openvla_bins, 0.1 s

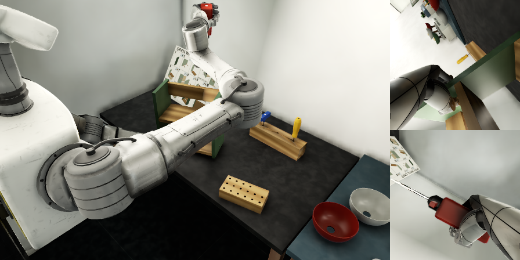R 78 -432 1140, 73 -40 55, -67 -58 47, 0, tips 18 43 129, 24 56 131, 6 50 130, -11 56 129. L 91 -47 1341, 38 -59 71, -92 -18 34, 10, tips 17 -42 132, 27 -68 137, 7 -68 137, -12 -69 130. Base. Camera 1736, 0 -79 -61

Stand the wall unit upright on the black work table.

128 128 128 128 128 128 0 128 128 128 128 128 128 128 128 128 128 128 128 130 131 129 129 126 131 0 128 128 128 128 128 128 128 128 128 128 128 128 128 128 128
